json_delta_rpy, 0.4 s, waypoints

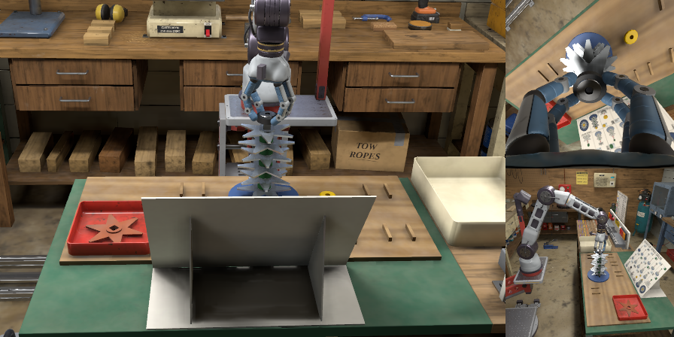R 811 -47 247, 1 0 -100, 51 86 1, 35, tips 19 -25 146, 18 26 146, -18 25 146, -18 -25 146. Base. Camera 2215 -193 844, -88 7 -47, 7 100 3

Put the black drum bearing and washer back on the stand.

{"arm": {"position": {"x": 0.6, "y": 0.8, "z": -5.0}, "grip": 0.16, "thumb": {"thumb_x": -1.0, "thumb_y": 4.0, "thumb_z": -1.0}, "index": {"index_x": 0.0, "index_y": -4.9, "index_z": -1.0}, "middle": {"middle_x": 0.0, "middle_y": -7.0, "middle_z": -2.0}, "ring": {"ring_x": 0.0, "ring_y": 6.0, "ring_z": -2.0}}}
